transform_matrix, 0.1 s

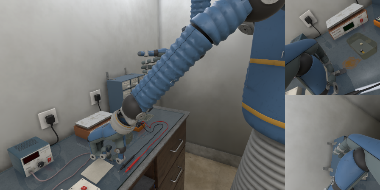R 591 -468 381, 95 -30 -2, -28 -87 -41, 154, tips 26 -17 196, 37 167 199, 7 168 200, -22 168 194. L 831 -114 2, 2 -2 -100, -78 62 -3, 0, tips 29 -56 176, 33 -92 178, 11 -70 115, -18 -65 102. Camera 797 471 458, -19 -94 -30, -98 21 -5
right matrix: -0.106 -0.279 0.954 0.591 -0.398 -0.868 -0.298 -0.468 0.911 -0.412 -0.019 0.381; gripper: 0.154; thumb: 0.026 -0.017 0.196; index: 0.037 0.167 0.199; middle: 0.007 0.168 0.200; ring: -0.022 0.168 0.194
left matrix: -0.623 -0.782 0.022 0.831 -0.783 0.622 -0.022 -0.114 0.003 -0.030 -1.000 0.002; gripper: 0.000; thumb: 0.029 -0.056 0.176; index: 0.033 -0.092 0.178; middle: 0.011 -0.070 0.115; ring: -0.018 -0.065 0.102

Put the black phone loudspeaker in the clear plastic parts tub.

right matrix: -0.108 -0.279 0.954 0.591 -0.397 -0.868 -0.298 -0.468 0.911 -0.412 -0.017 0.381
left matrix: -0.624 -0.782 0.019 0.829 -0.782 0.623 -0.019 -0.114 0.003 -0.027 -1.000 0.000; thumb: 0.030 -0.061 0.175; index: 0.033 -0.087 0.177; middle: 0.011 -0.070 0.110; ring: -0.018 -0.065 0.098
